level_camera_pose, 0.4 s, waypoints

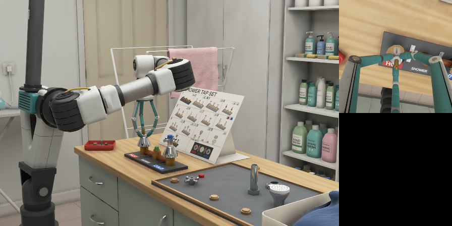R -109 451 1958, 0 100 0, 28 0 -96, 20, tips 0 -12 199, 13 9 199, -18 11 200. Base. Camera 1430, 0 18 98, 100 1 0
R473613740500600500528500404020t500500500i500500500m500500500 B500500500

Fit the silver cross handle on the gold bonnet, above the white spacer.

R473613740500600500528500404034t500491500i506503500m497501500
